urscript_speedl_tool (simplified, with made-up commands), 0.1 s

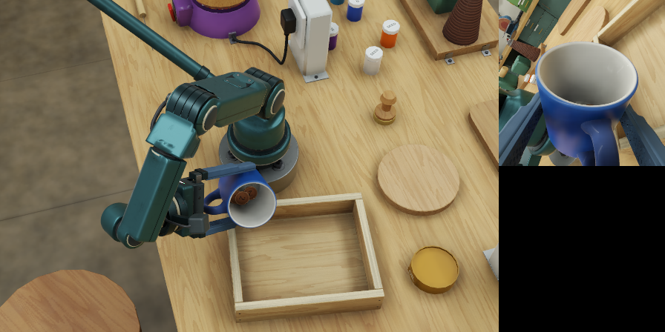R -12 992 643, 77 42 49, -5 80 -60, 78. Camera 1114, 0 82 57, 100 1 0

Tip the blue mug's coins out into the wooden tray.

speedl(in_tool([0.057, -0.023, 0.108, 0.52, 0.09, 1.07]), a=5)
rq_move(40)
